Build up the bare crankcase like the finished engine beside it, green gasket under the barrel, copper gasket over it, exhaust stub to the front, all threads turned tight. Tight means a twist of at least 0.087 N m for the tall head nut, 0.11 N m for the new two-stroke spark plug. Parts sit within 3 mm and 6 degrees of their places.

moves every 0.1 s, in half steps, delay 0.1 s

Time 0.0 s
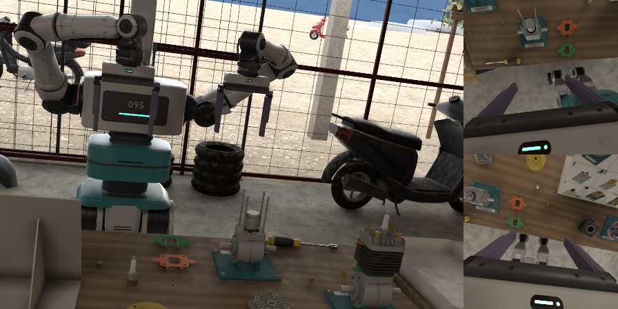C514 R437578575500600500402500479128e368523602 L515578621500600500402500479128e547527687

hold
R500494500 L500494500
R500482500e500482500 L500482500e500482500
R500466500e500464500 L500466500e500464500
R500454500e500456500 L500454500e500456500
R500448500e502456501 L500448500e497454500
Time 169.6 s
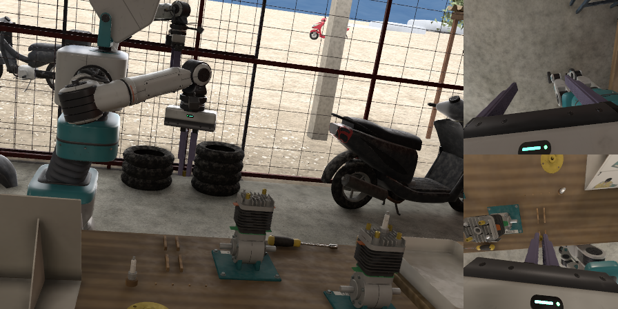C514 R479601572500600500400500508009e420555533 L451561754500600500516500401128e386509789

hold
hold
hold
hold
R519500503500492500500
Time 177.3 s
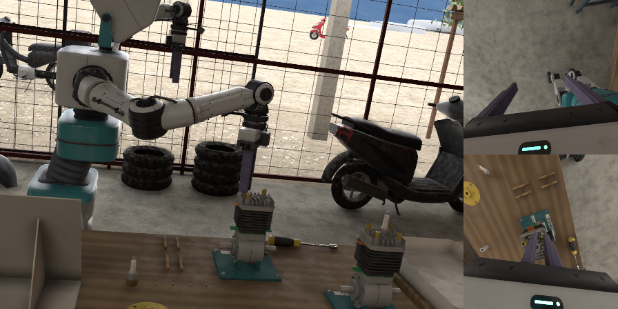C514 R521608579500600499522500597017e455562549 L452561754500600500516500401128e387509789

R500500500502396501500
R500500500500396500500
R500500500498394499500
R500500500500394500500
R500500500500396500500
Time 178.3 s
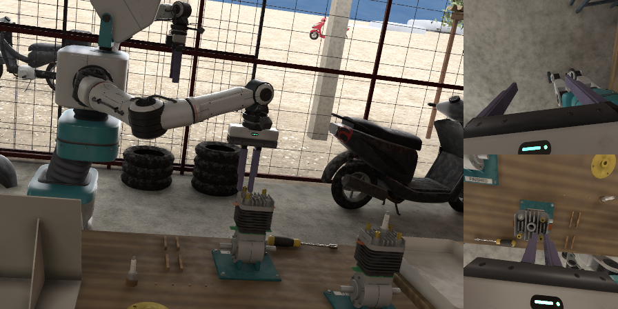C514 R521608579500600500402500480017e455562549 L452561754500600500516500401128e387509789

R500500500499396502500
R500500500499396502500
R500500500500402500483
R500500500500438500500
R500500500500478500500
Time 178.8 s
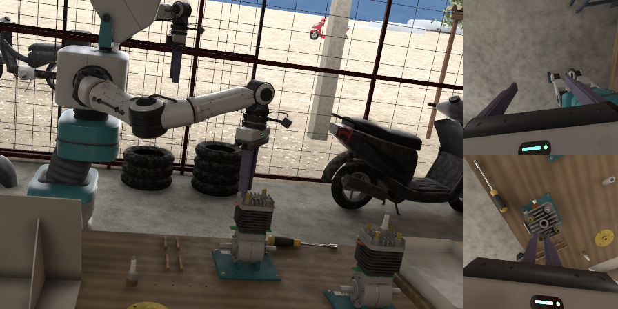C514 R521608579500600500463500407017e455561549 L452561754500600500516500401128e387509789

R500500500500496500500
hold
hold
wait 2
R500500500500544500500e497496497
R500500500500590500500
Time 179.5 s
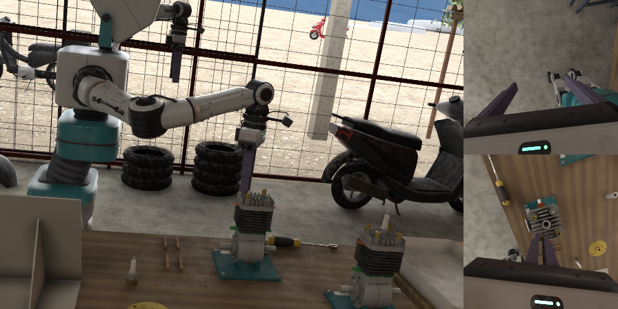C514 R521608579500600500468500405009e455561549 L452561754500600500516500401128e387509789

R500500500500604500500
R500500500500604500500
R500500500500604500500
R500500500500606500500
R502500501500606500500
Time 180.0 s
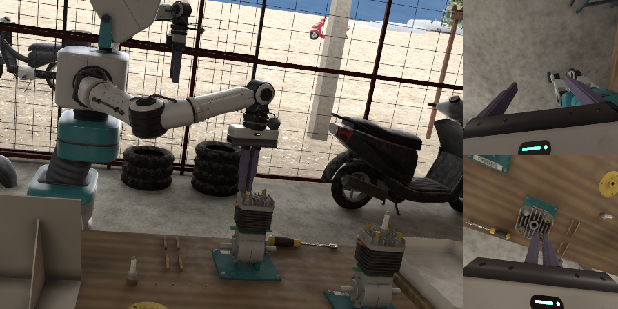C514 R521608578500600500403500475009e455561549 L452561754500600500516500401128e387509789

R502500501500604500500
R502500501500604500500
R502500501498606499500
R502500501498606499500e497494497
R502500501501604498500
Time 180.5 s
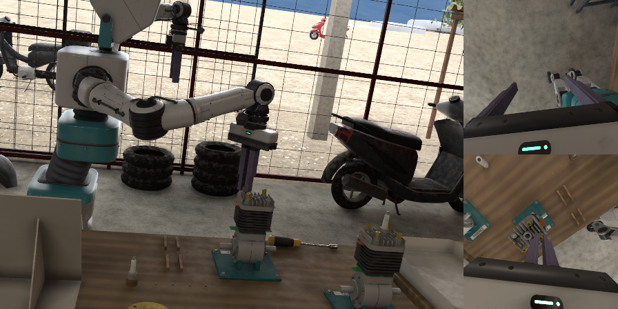C514 R521608578500600499427500568009e456562550 L452561754500600500516500401128e387509789

R502500501501604498500
R502500501500606500500
R502500501500606500500
R502500501498604499500
R502500501498604499500
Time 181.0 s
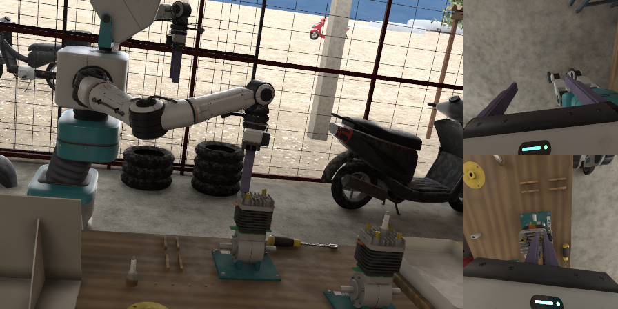C514 R521608579500600500519500598009e456562549 L452561754500600500516500401128e387509789

R502500501500606500500
R500500500500606500500
R500500500500604500500
R500500500500604500500
R500500500500606500500
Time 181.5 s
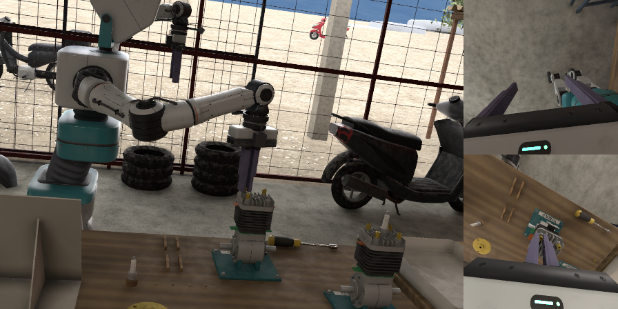C514 R521608579500600500593500537009e456563550 L452561754500600500516500401128e387509789

R500500500500606500500
R500500500500604500500
R500500500500604500500
R500500500500598500510
R500500500500562500508
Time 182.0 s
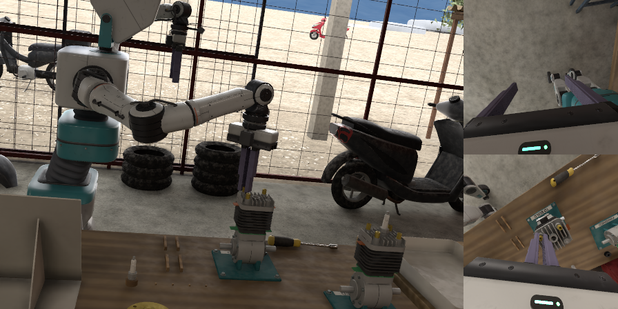C514 R521608579500600500581500442009e456564550 L452561754500600500516500401128e387509789

hold
hold
hold
hold
R500500500500492500500
R500500500500456500500e498494499
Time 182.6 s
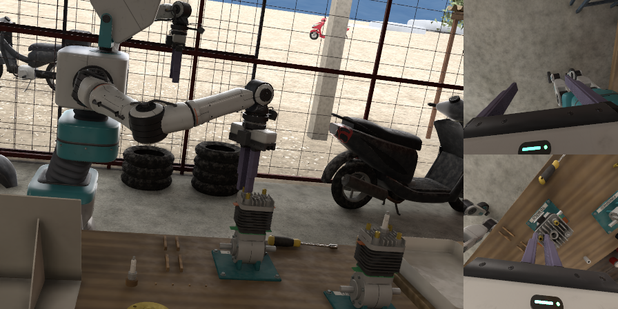C514 R521608579500600500570500428017e456564550 L452561754500600500516500401128e387509789

R500500500500416500500
R500500500500398500500
R500500500500396500500
R500500500500396500500
R500500500498396499500
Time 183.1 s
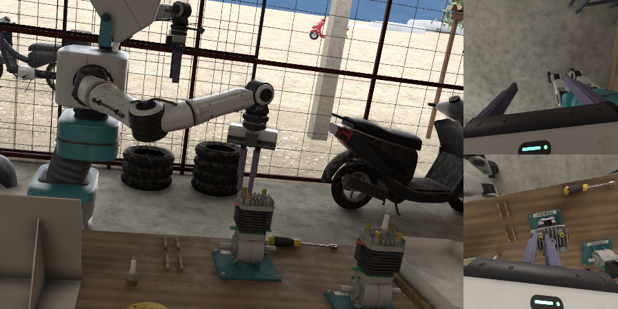C514 R521608579500600500600500493017e456563550 L452561754500600500516500401128e387508789

R500500500498394499500
R500500500500394500500
R500500500500396500500
R500500500500396500500
R500500500500396500500
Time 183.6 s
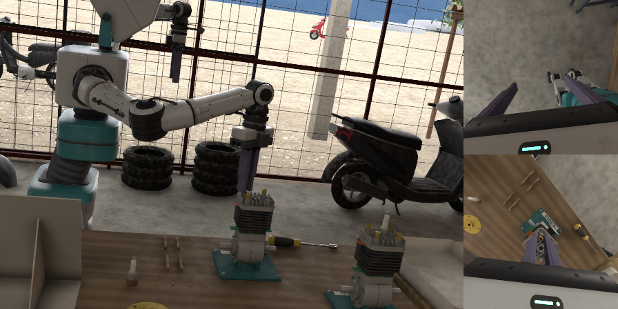C514 R521608579500600500559500581017e456563550 L452561754500600500516500401128e387508789

R500500500500394500500
R500500500500394500500
R500500500500396500500
R500500500500396500500
R500500500500396500500
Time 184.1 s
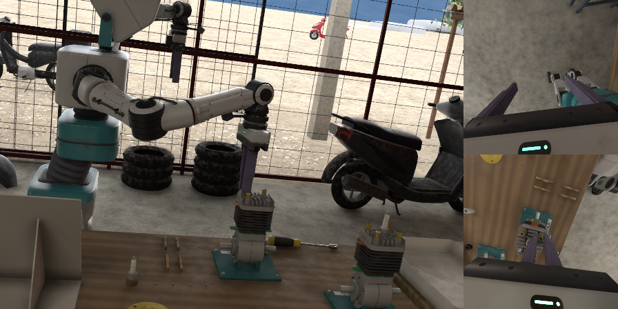C514 R521608579500600500464500593017e456563549 L452561754500600500516500401128e387508789

R500500500500396500500e501490498
R500500500500394500500
R501498498500394500500
R500498500500396500500
R500500500500396500500
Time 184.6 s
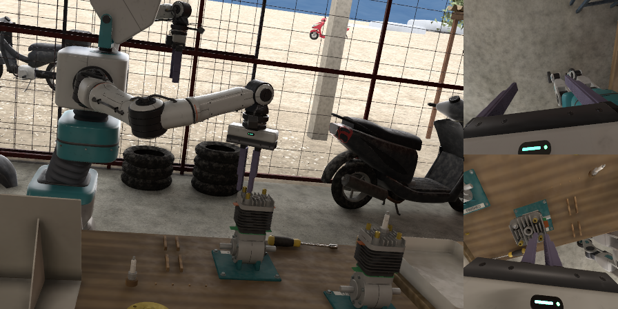C514 R521608579500600500402500519017e455561549 L452561754500600500516500401128e387509788

R500500500500394500500
R500500500500396500500
R500500500500396500500
R500500500499394502500
R500500500499402502483
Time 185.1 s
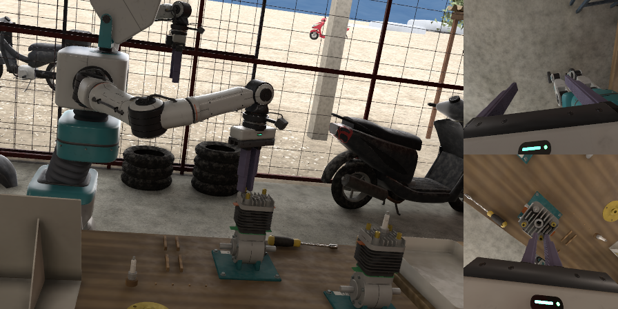C514 R521608579500600500431500428017e455561549 L452561754500600500516500401128e387509788

R500500500500438500500
R500500500500478500500
R500500500500496500500
hold
hold
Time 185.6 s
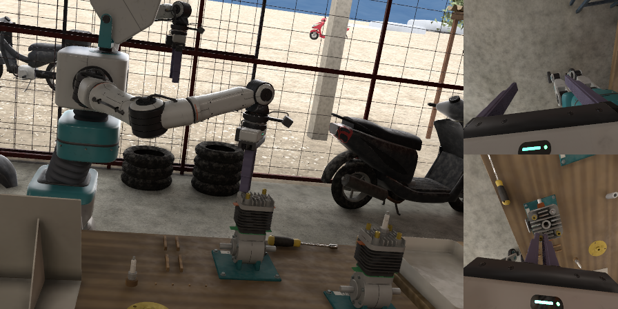C514 R521608579500600500473500404009e455561549 L452561754500600500516500401128e387509788

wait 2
R500500500500544500500
R500500500500590500500
R500500500500604500500
R500500500500604500500e498496499
R500500500500606500500
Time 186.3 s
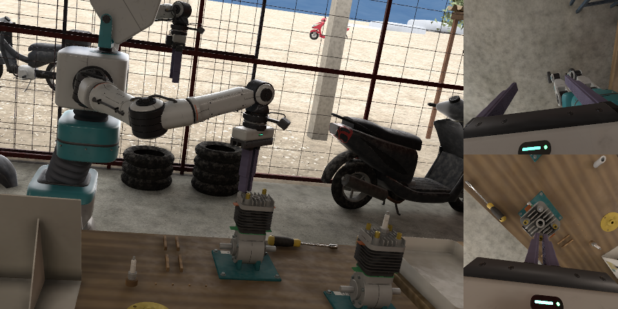C514 R521608578500600500427500431009e455562549 L452561754500600500516500401128e387509789

R500500500500606500500
R500500500500604500500
R502500501500604500500
R502500501500606500500
R502500501498606499500
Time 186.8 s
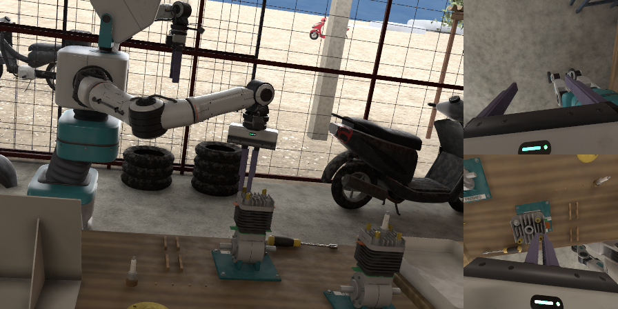C514 R521608578500600500403500524009e456562549 L452561754500600500516500401128e387509789

R502500501498604499500
R502500501500604500500
R502500501501606498500
R502500501501606498500
R502500501500604500500
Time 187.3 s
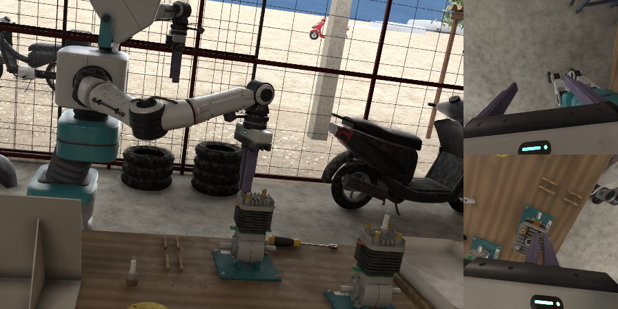C514 R521608579500600500469500595009e456562550 L452561754500600500516500401128e387509789

R502500501500604500500e498496499
R502500501498606499500
R502500501498606499500
R502500501500604500500
R500500500500604500500
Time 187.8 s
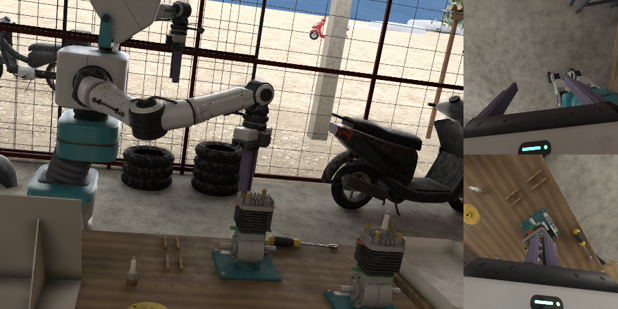C514 R521608579500600500564500577009e456562550 L452561754500600500516500401128e387509789

R500500500500606500500
R500500500500606500500
R500500500500606500500
R500500500500606500500
R500500500498604499500
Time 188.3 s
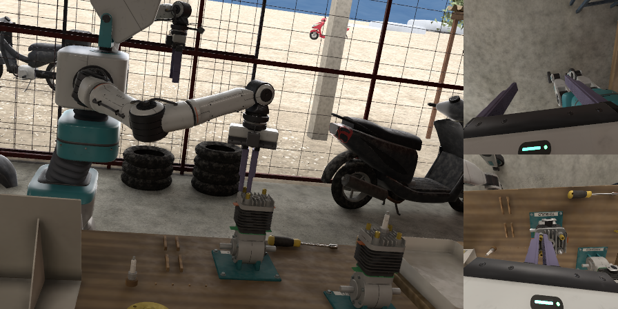C514 R521608579500600500599500487009e456563550 L452561754500600500516500401128e387509789

R500500500498596499510
R500500500500560500508
R500500500500522500500
hold
R500500500500492500500
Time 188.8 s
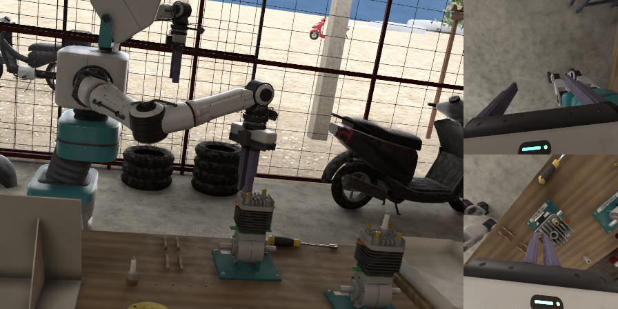C514 R521608579500600500569500428019e456564550 L452561754500600500516500401128e387509789

R500500500500454500500
R500500500500416500500
R500500500500398500500e495492496
R500500500500396500500
R500500500500396500500
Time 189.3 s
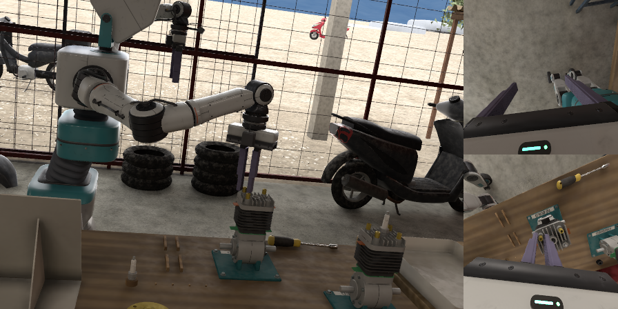C514 R521608579500600500596500473017e456563550 L452561754500600500516500401128e387509789

R500500500500394500500
R500500500500394500500
R500500500500396500500
R500500500500396500500
R500500500500394500500
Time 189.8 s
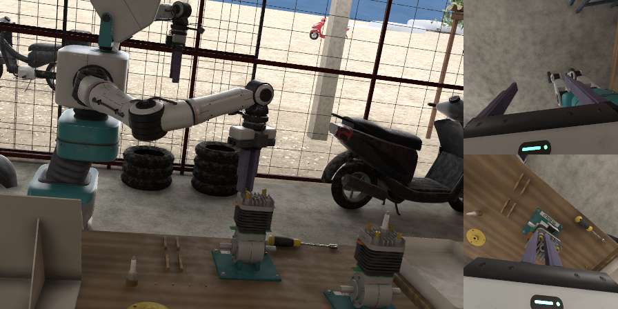C514 R521608579500600500574500567017e456563549 L452561754500600500516500401128e387508789

R500500500500394500500
R500500500500396500500
R500500500500396500500
R500500500500396500500
R500500500500396500500
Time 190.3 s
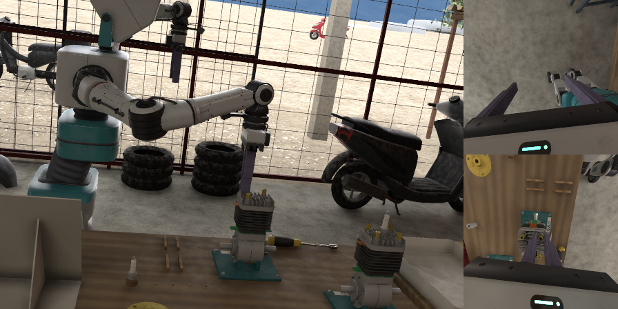C514 R521608579500600500483500599017e456562549 L452561754500600500516500401128e387508789

R500500500500394500500
R500500500500394500500
R500500500500396500500
R500500500500396500500
R500500500500396500500
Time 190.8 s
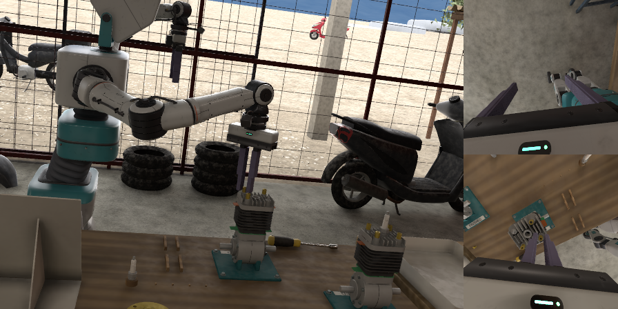C514 R521608579500600500408500539017e455562549 L452561754500600500516500401128e387508789

R500500500500394500500e497494497
R500500500500394500500
R500500500500396500500
R500500500500396500500
R501500498499396502500
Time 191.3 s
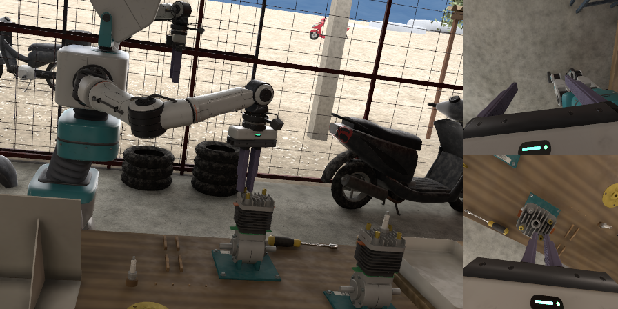C514 R521609579500600500418500443017e455561549 L452561754500600500516500401128e387508789

R501500498499402502483
R500500500500438500500
R499500502500478500500
R500500500500496500500
R500500500
